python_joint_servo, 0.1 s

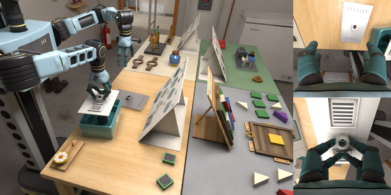R joints 109 23 -102 104 -73 81 71, 409 -22 167, -2 1 -100, -99 -13 1, 26, tips 19 -20 130, 19 22 131, -19 6 127, -19 -5 127. L joints 110 61 -95 109 -77 98 -41, 442 255 228, 0 0 -100, 0 -100 0, 112, tips 19 66 131, 19 -66 131, -19 -66 131, -19 66 131. Torso joints 621. Base. Camera 766 -696 697, -16 79 -59, 97 23 3
right.servo_j([1.898, 0.395, -1.788, 1.817, -1.280, 1.405, 1.234])
right.gripper.move(0.026)
right.move_thumb(0.019, -0.020, 0.130)
right.move_index(0.019, 0.022, 0.131)
right.move_middle(-0.019, 0.006, 0.127)
right.move_ring(-0.019, -0.005, 0.127)
left.servo_j([1.915, 1.060, -1.660, 1.900, -1.343, 1.715, -0.721])
left.gripper.move(0.112)
left.move_thumb(0.019, 0.066, 0.131)
left.move_index(0.019, -0.066, 0.131)
left.move_middle(-0.019, -0.066, 0.131)
left.move_ring(-0.019, 0.066, 0.131)
torso.move(0.621)
base.move(0.000, 0.000, 0.000)

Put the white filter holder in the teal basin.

right.servo_j([1.887, 0.404, -1.788, 1.822, -1.286, 1.394, 1.213])
right.gripper.move(0.011)
right.move_thumb(0.018, 0.000, 0.122)
right.move_index(0.020, -0.009, 0.117)
right.move_middle(-0.019, -0.008, 0.118)
right.move_ring(-0.019, 0.010, 0.118)
